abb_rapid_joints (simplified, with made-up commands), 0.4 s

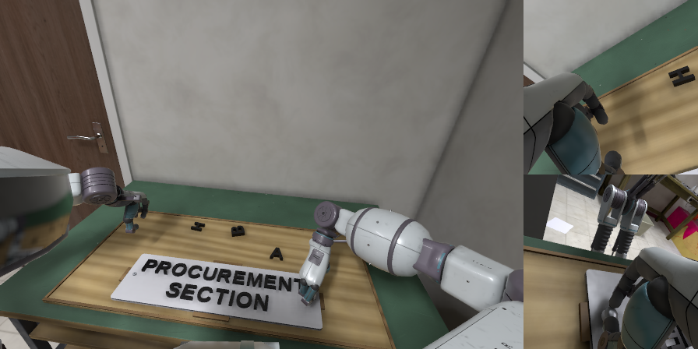R joints 102 72 -96 105 118 -90 -113, 504 -394 33, 0 0 -100, -79 61 0, 7, tips 24 37 133, 27 73 136, 9 55 79. L joints 108 55 -93 115 53 -69 68, 723 204 116, -1 0 -100, -100 -1 1, 28, tips 24 -24 133, 25 -91 135, 9 -54 92. Torso joints 498. Base. Camera 28 -204 689, 89 -4 -46, -2 -100 5
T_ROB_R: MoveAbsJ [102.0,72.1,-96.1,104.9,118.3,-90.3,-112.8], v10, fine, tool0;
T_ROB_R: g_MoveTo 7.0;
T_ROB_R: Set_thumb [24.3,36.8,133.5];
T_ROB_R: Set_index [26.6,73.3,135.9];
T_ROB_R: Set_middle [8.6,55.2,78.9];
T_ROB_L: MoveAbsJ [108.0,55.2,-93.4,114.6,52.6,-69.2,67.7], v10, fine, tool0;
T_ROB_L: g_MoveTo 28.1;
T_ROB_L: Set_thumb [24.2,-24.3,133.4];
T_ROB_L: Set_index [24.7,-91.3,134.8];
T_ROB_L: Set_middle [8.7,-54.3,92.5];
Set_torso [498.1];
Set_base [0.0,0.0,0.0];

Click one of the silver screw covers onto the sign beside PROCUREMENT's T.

T_ROB_R: MoveAbsJ [101.1,71.9,-96.2,104.5,117.8,-89.7,-113.3], v30, fine, tool0;
T_ROB_R: g_MoveTo 0.0;
T_ROB_R: Set_thumb [25.3,46.8,129.4];
T_ROB_R: Set_index [28.0,64.7,132.2];
T_ROB_R: Set_middle [8.6,55.2,78.8];
T_ROB_L: g_MoveTo 28.2;
T_ROB_L: Set_thumb [24.3,-24.7,133.5];
T_ROB_L: Set_index [24.7,-91.4,134.7];
T_ROB_L: Set_middle [8.8,-54.4,92.1];
Set_base [0.0,-0.1,0.0];
